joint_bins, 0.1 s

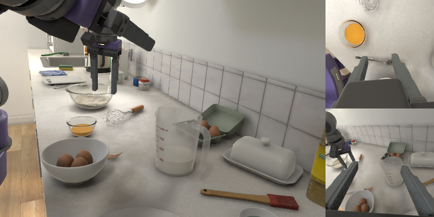R joints 18 6 91 75 96 102, 462 -89 348, 17 95 -27, 91 -26 -33, 80. L joints 1 -12 92 -9 87 89, 318 222 178, -7 16 -98, 100 -1 -7, 44. Torso joints 300. Camera 579 -457 359, -13 94 -31, 99 15 6

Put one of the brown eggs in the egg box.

128 128 128 128 128 128 255 109 134 136 116 134 139 140 128
